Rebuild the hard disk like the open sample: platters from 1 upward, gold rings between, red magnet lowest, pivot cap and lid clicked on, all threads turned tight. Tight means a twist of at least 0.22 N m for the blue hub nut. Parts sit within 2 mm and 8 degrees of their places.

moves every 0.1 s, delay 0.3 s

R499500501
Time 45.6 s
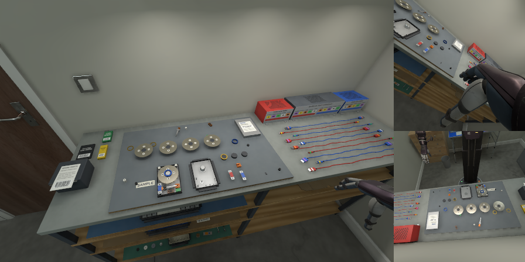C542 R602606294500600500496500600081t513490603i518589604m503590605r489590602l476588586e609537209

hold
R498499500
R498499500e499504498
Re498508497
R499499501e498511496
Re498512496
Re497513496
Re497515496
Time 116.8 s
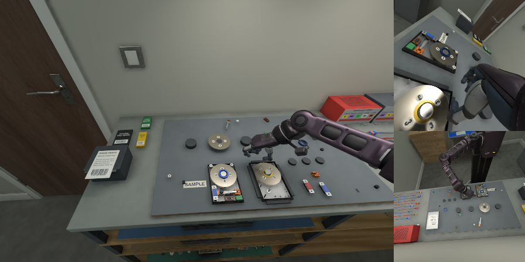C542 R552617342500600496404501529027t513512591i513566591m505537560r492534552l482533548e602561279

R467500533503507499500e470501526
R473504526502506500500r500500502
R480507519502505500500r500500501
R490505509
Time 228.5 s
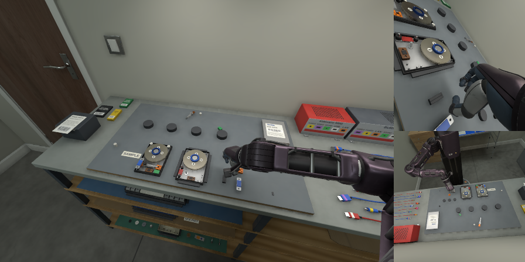C542 R533617332501600501485499599013t514522591i514558592m506537563r492534555l482533550e599565283

R511511501500509500500
R503504500
hold
hold
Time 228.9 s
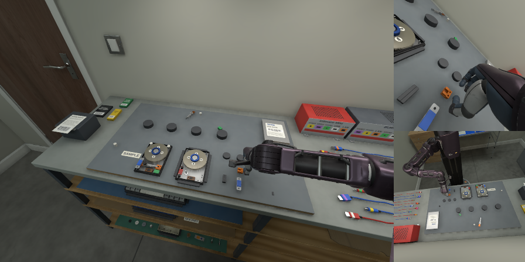C542 R544621334499600500520500598013t514522591i514558592m506537563r492534555l482533550e600564281

R494504500500501500500e496500505
R490508500e491497511
R491509500500501499500e493500509
R495508500e495503505
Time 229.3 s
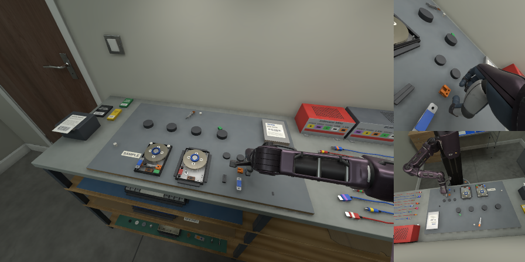C542 R544622334500600500520500598013t514522591i514558592m506537563r492534555l482533550e600565282

R498507499e500504500
R499504499
hold
hold
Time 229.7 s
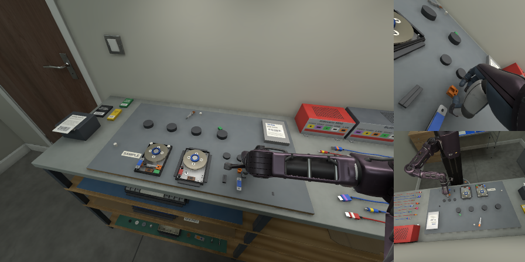C542 R542626334500600500522500598013t514522591i514558592m506537563r492534555l482533550e598565285

Rt500505500i501495500
hold
Ri501495500
Ri500495500
Ri500495500
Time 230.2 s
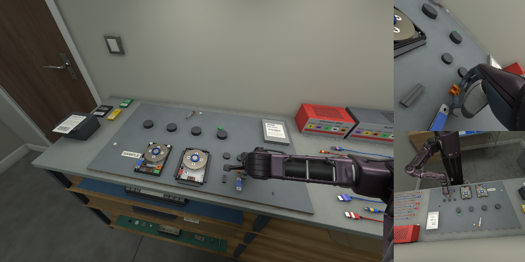C542 R542627334500600500522500598010t514524591i515555592m506537563r492534555l482533550e597566285

Rt500498499i500498499
Rt501502497i501496497m500500498r500500499l501500498
Rt501505496i501495496m500500497r500500497
hold
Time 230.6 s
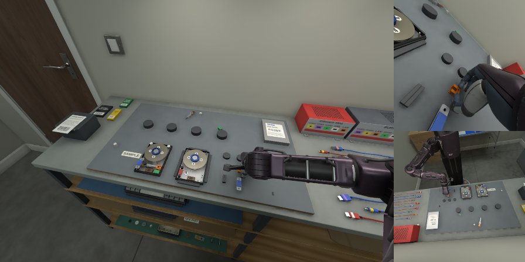C542 R542627334500600500522500598006t514525591i515552593m506537563r492534555l482533550e597566285

Rt500507497i501493497m500500497l501500498
R499498499m500500497r500500498
R497489499r500500498l500500498e501489502
R492479499m500500497r500500498l500500498e498480507
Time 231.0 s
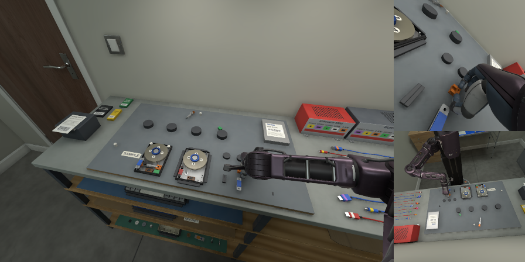C542 R542627334500600500522500598006t515525590i515552591m506537560r492534553l482533548e597566285

R477478496e487478518
R460483494499500500500m500500497r500500498l500500498e470472532
R449490493
R445497492e442465540
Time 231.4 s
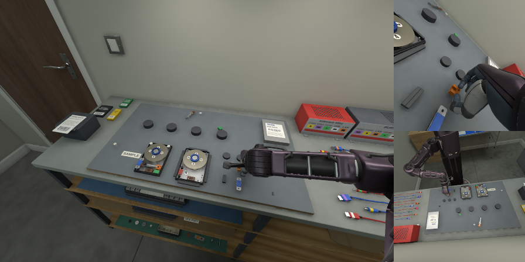C542 R540622334500600501522499598006t515525590i515551592m506537557r492534551l482533546e597562286

R446502492m500501498r500501498l500501499e438469534
R451504492e441479525
R465511493e455491516
R480516496e470499509
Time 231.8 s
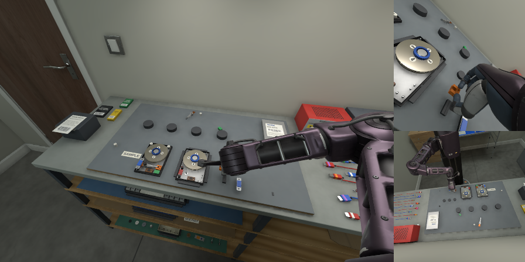C542 R518618330500600500522500598006t515525590i515551592m506537554r492534549l482533545e571545305

R492512498r499501499l500501499e486502504
hold
hold
hold
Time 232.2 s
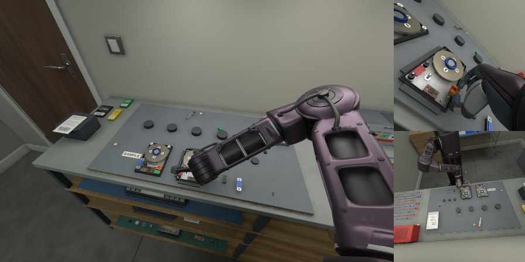C542 R505623329500600500522500598007t515525590i515551592m506538553r492535548l482534544e557544310

hold
R499499499502500502500e501499499
R499499499503499503500e502497499
R500500498504498504500e502495499
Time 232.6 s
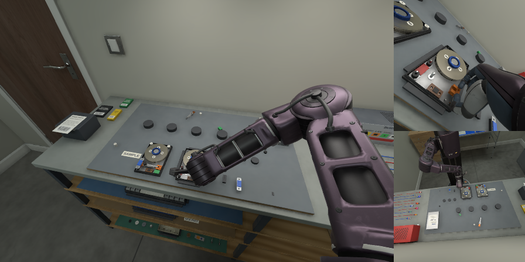C542 R505624329500600500522500598007t515525590i515551592m506538553r491535547l482535543e557544310

R500500498504497504500
R499500499
R499501500
hold
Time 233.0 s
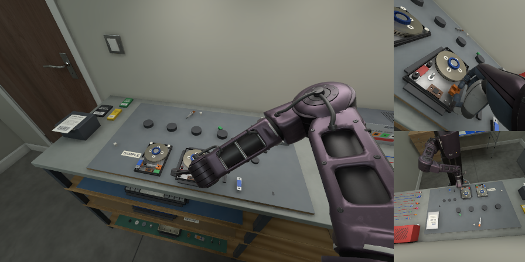C542 R505623328495600504520497598007t515525590i515551592m506538553r491535547l482535543e558542310

R499501499
R499502499
R499503499e497499501
R499503499
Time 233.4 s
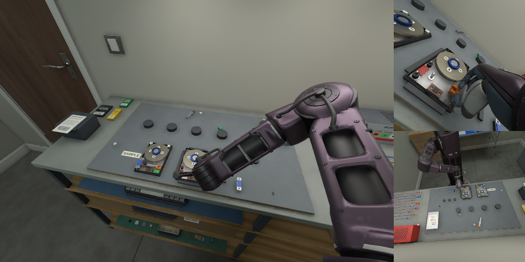C542 R505624329494600505519496598007t515525590i515551592m506538553r491535547l482535543e559543310

R499503499
hold
hold
hold
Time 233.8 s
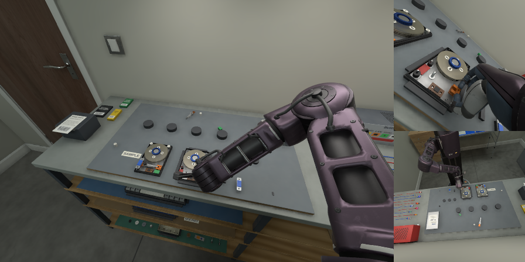C542 R505625329494600505519496598007t515525590i515551592m506538553r491535547l482535543e558544310

Rt500505498i501494497
R499499499t500502499i500498499
R499498499t500499500i500501500
Rt500496501i500503500
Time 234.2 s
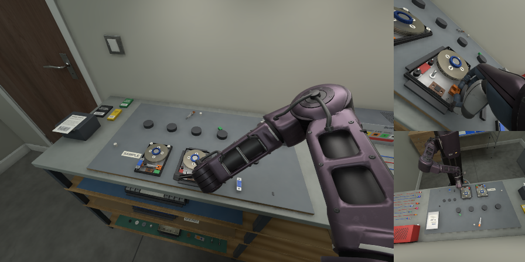C542 R505626329494600505519496598007t515525590i515551592m506538553r491535547l482535543e558544310

R499497499i500504500
R499495499t500498500i500504500m500499503r500500501l500499502
R499493499m500500505r500499503l501498503
R499492499m500500505r501498504l501498505
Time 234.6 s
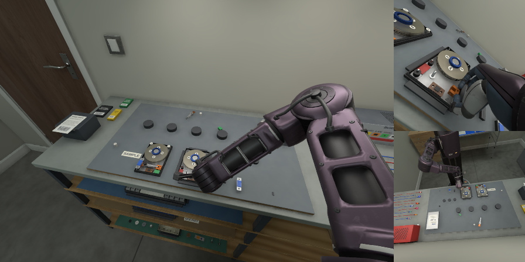C542 R505625328494600505519496598011t514522591i515554592m506538553r491535547l482535543e558543310

R499494500m500500505r500499505l500500503
Rm500500505l500500502
Rm499499504r500500502l500500501
R499500499r500500502l501499502
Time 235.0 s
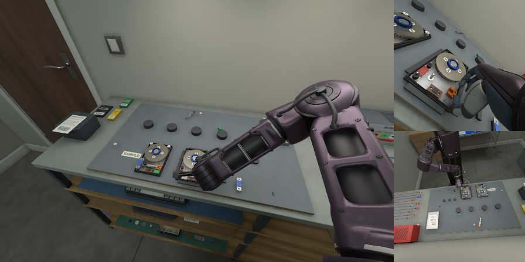C542 R505622329494600505519496598012t514522590i515556592m506537558r492534551l482533547e558541309

R499499499
R499494499r500500502
R499489499l500500501
R499484499e502486497
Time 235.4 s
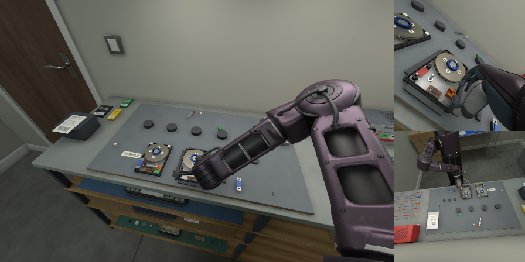C542 R505622329494600505519496598012t514522590i515556592m505536562r492534554l482533549e559541309

R499482499e499480496
R499488499e498485497
Re499494499
hold
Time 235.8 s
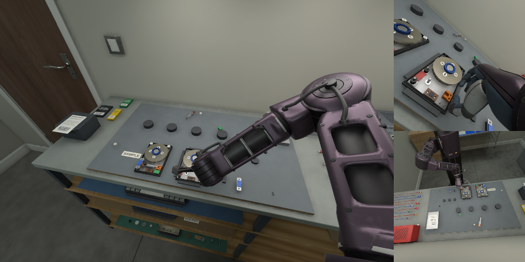C542 R505617329494600505519496598012t514522590i515556592m505536562r492534555l482532550e559538309

hold
B503502504
B512509516
B525519533
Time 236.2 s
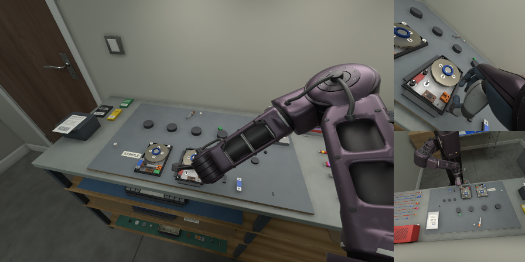C542 R505615329494600505519496598012t514522590i515556592m505536562r492534555l482532550e559534308

B535528547
B540533555
B540533555
B537530550
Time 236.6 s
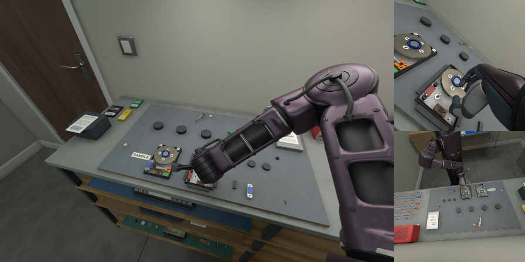C542 R504615329494600506519496598012t514522590i515556592m505536562r492534555l482532550e557534309

B530524540
R501498497 B518514525
B506505509
hold
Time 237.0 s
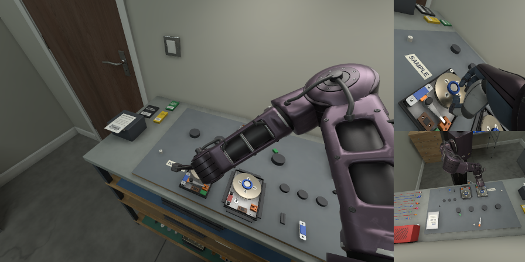C542 R505616328494600505519496598012t514522590i515556592m505536562r492534555l482532550e562534304

hold
hold
hold
hold
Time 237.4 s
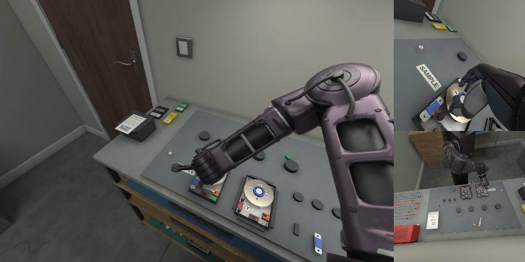C542 R505615328494600506519496598012t514522590i515556592m505536562r492534555l482532550e558534309

hold
hold
R506500506500499500500
R514500514500497499500
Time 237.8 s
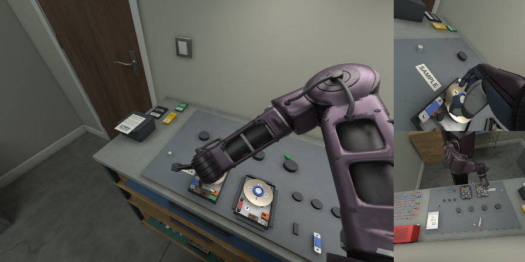C542 R505615329494600505519496598012t514522590i515556592m505536562r492534555l482532550e559534308

R522500522500495499500
R528500527500494499500e536508488
R532500532500494499500e544519485
R535501534499493499500e544524482
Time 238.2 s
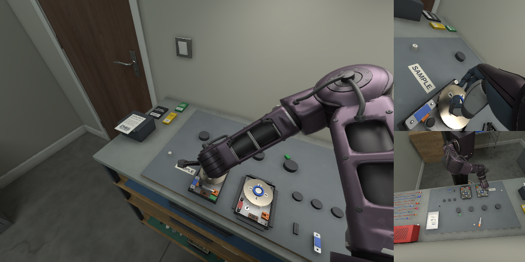C542 R511616334495600505514496599012t514522590i515556592m505536562r492534555l482532550e565534306

R537501535499493499500e536521482
R537500535500493499500e525512485
R536500536500492498500e515505490
R536500536500492498500e512508492
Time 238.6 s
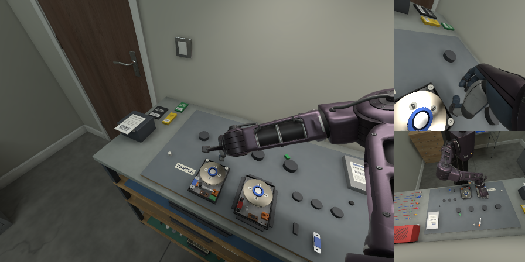C542 R526616349495600502505498600012t514522590i515556592m505536562r492534555l482532550e582542299

R536501535500493499500
R536501535500493499500e503507498
R536500535500492498500e498510503
R536500535500492498500e495512504
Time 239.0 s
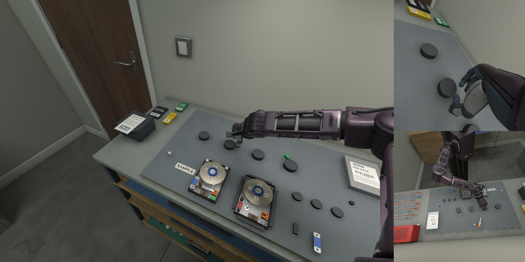C542 R542617365497600501493499600012t514522590i515556592m505536562r492534555l482532550e587545295

R536500535500493498500
R533501532500493498500
R525508524501495498500
R515514515501497499500
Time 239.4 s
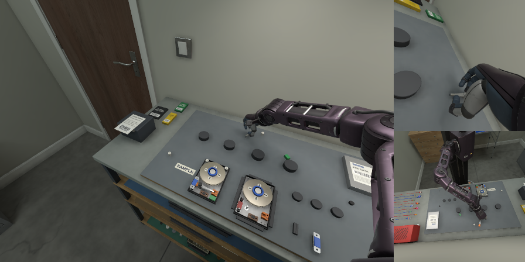C542 R557617378498600500484500599012t514522590i515556592m505536562r492534555l482532550e586549297

R507510507500498499500
hold
hold
hold
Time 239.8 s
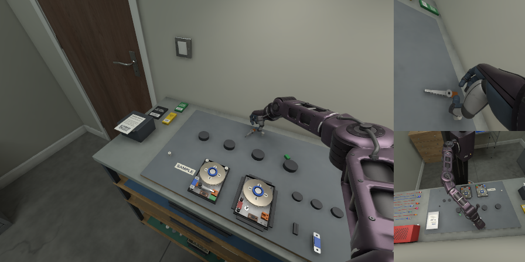C542 R567621388500600500477500597012t514522590i515556592m505536562r492534555l482532550e578560301

hold
hold
R499498498
hold
hold
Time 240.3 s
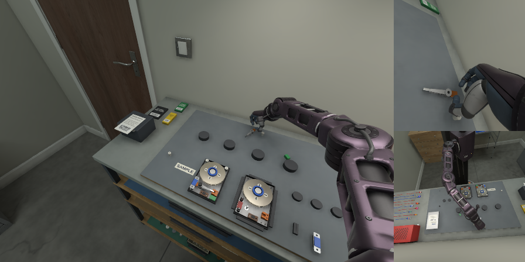C542 R567621388500600500477500597012t514522590i515556592m505536562r492534555l482532550e578560302

hold
R495504498
R492508497
R494510497
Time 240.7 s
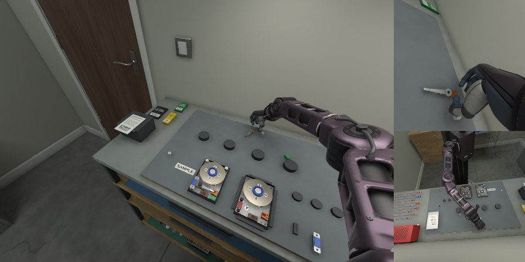C542 R567621388500600500477500597012t514522590i515556592m505536562r492534555l482532550e578560301

R497509497
R498506498
R498503499
R499501499501500500500
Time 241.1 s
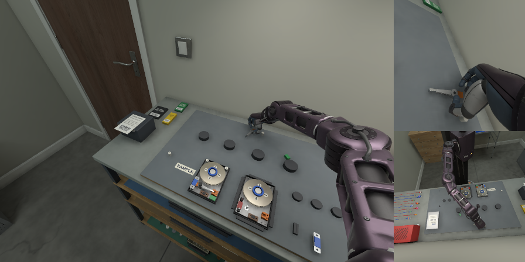C542 R565625387500600500477500597012t514522590i515556592m505536562r492534555l482532550e578561302

hold
hold
hold
Rt500505500i500495500
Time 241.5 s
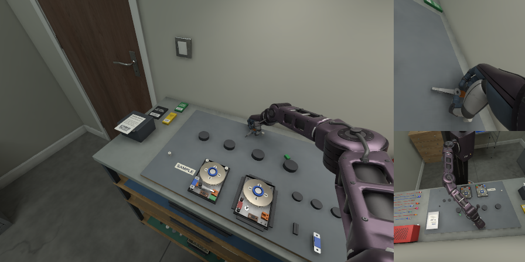C542 R565626387500600501477499597012t514522590i515556592m505536562r492534555l482532550e578562301

hold
Ri500495500
Ri500495500
Rt500501500i501495500
Rt500497500i501494500
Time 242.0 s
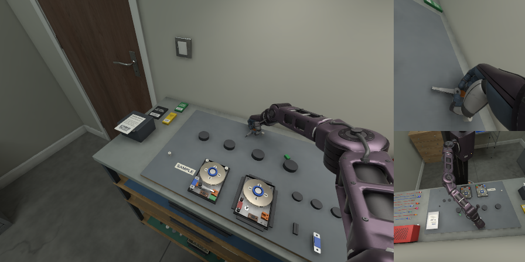C542 R565626387500600500477500597006t514526590i515552592m505536562r492534555l482532550e578562301

Rt500499499i500498498
Rt500503498i500497497m500500499r500500499l500501499
Rt501508497i501496497m501500497r500500497l501500498
hold
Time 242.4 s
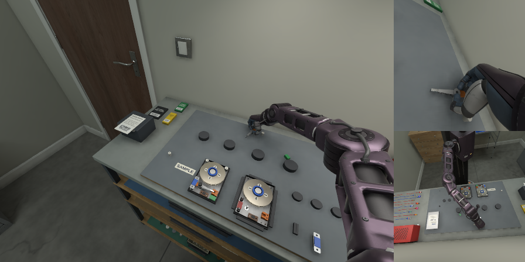C542 R565626387500600501477499597005t514524591i516548592m505536562r492534555l482532550e578562301

Rt501508497i501494497m500500497l501500498
Ri501493497m500500497r500500498l501500498
R499494499r500500498
R498484497500499500500m500500497r500500498l500500498
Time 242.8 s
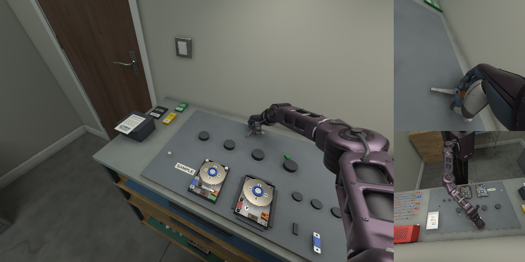C542 R565626387500600501477500597004t515526590i516549592m506536559r492534553l483533548e578562301

R496478488500493500500
R492478474500484500500m500500497r500500498l500500498
R488484461500476500500e532489477
R485492453500471500500e531493474
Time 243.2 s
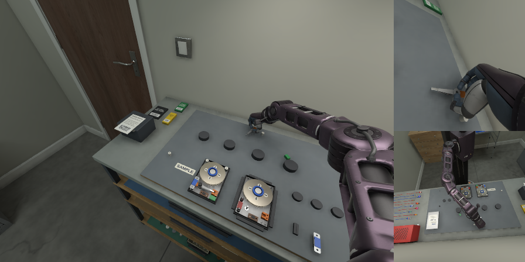C542 R564622386500600500475500597004t515526591i515549592m505536556r492534551l483533546e579560301

R483498449499468500500m500501499r500501498l500501499
R483499449499467501500
R483499449499467501500
R483500448500467500500
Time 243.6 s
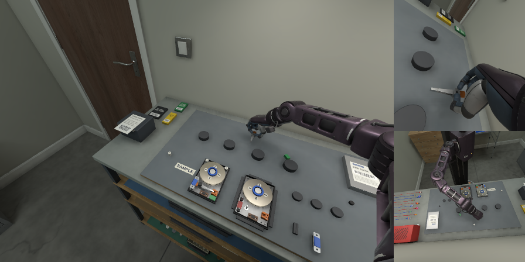C542 R558618367501600501437500578004t515526591i515549592m505536553r492534549l482533544e594556289

R483500448500467500500
R483499448499467501500e511501485
R483500449498467501500e507500490
R483500449499466500500e506500491
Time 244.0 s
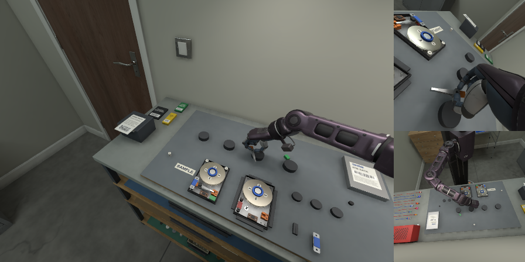C542 R551617345500600501408500539004t515526591i515549592m505537553r492534548l482534544e602558280

R484500449499467500500
R483500448499467500500
R484500451499468500500
R485500454499470500500
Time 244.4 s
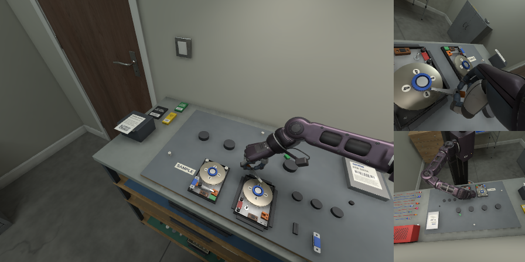C542 R544617323500600501400500491004t515526591i515549592m505537553r492534548l482534544e604558276

R487502462499475501500
R491508473499483501500
R494509484499490500500e497502504
Re498499503
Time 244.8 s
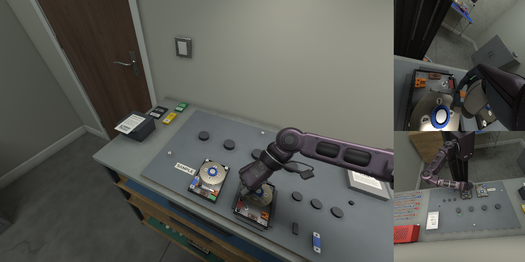C542 R539617306500600500411500453004t515526591i515549592m505537553r492534548l482534544e605558276

hold
R499500499
hold
hold
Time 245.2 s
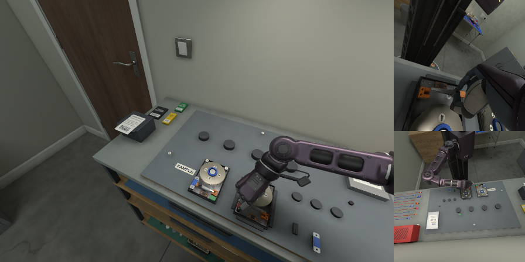C542 R537620300500600500418499443004t515526591i515549592m505537553r492534548l482534544e604559277

R499502500500499499500
R498503500
R498502500499499499500
R499501500
hold
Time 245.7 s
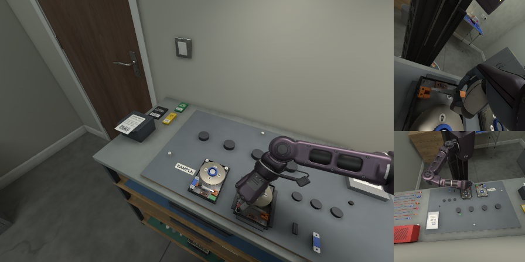C542 R537621300500600499419500442004t515526591i515549592m505537553r492534548l482534544e604560277

R499501499
R499501499
R499502499
R499504499
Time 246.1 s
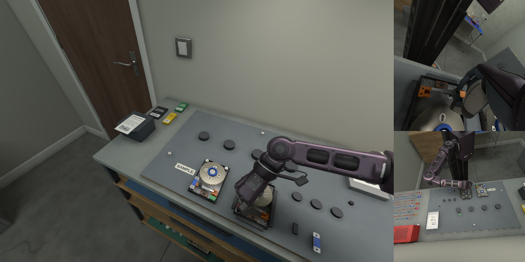C542 R537621300501600499419500442004t515526591i515549592m505537553r492534548l482534544e603560278

R499505499
R499505500
R499505499
R499505499
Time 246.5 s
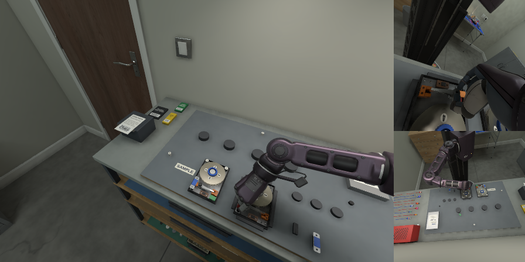C542 R537623300501600499419500442004t515526591i515548592m505537553r492534548l482534544e603561278

R499500499
hold
hold
hold
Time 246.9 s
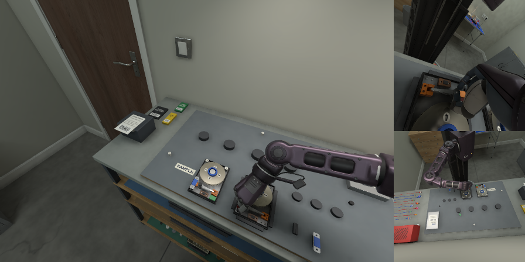C542 R537625300501600499419500442004t515526591i515548592m505537553r492534548l482534544e603561278

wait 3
R499500499
R499501499500501499500
R499502499500502499500
hold
hold
Rm500501500r500501500l500501499
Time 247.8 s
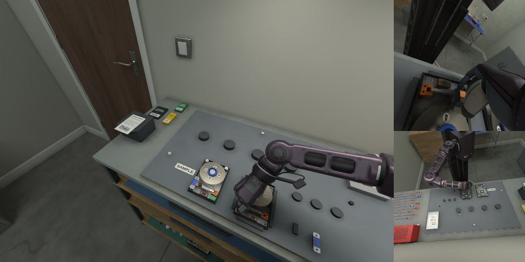C542 R537625300501600499418500442004t515526591i515548592m505537553r492534548l482534544e603561278

Rt501504498i501497498
R499499499t500499500i500501500m500499500r500499500l500500501
R499498499t500497500i500503500m500499500r500499500l500499501
Rt500495500i499505500
R499497500t500497500i499507500m500500502r500500501l500500501
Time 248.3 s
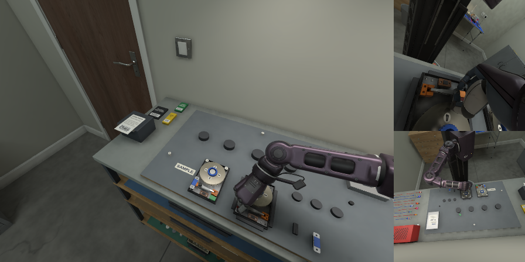C542 R537625300502600498418500443005t515526591i516548592m505538553r492535548l482535543e603561278

R499495500t500499500m500500505r500500503l501499502
R499493500t500501500m500499506r500499503l501499504
R500492499m500499506r500500505
R500494499t500501500m500500505l500500503
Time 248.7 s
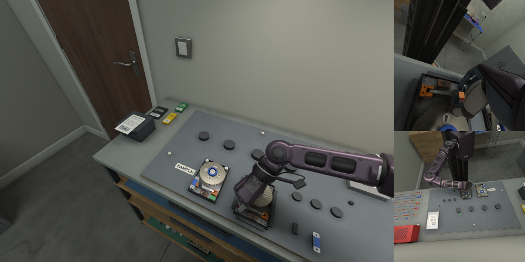C542 R537624300502600499418500443011t515522591i515555592m505537555r492534549l482534545e603561278

Ri500499500l500500502
Rr500500502
Rl500500501
Rl500500501
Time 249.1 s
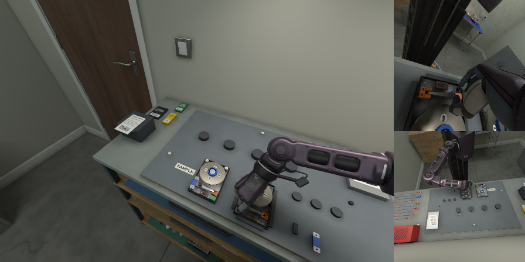C542 R537621300501600499418500443011t515523591i515556592m505536561r492534553l482533548e603560278

hold
R499500500
R499501500
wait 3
R494492503500501500500t500501500
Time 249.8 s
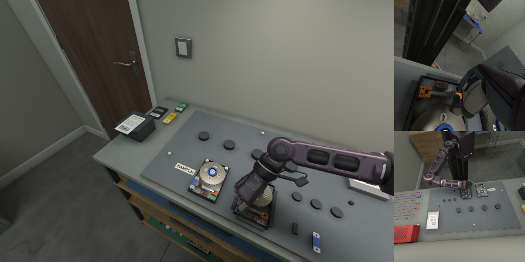C542 R537622301502600499418500443010t515523591i515555592m505536562r492534555l482533550e603560278

R488486509500504500500
R479490518500508500500
R469496525500511500500
R463499531500513500500
R460499533501514500500e474499528
